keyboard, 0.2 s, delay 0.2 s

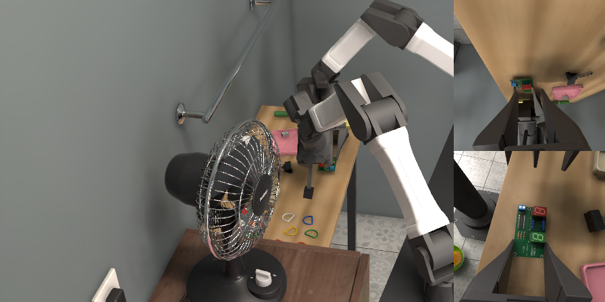R 152 1153 1577, -12 80 -59, -98 0 20, 44. L 114 1109 1475, 13 74 66, -99 3 17, 34. Camera 1906, -6 57 82, 99 10 0

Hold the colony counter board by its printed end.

R> x10 L> f3 w3 k2
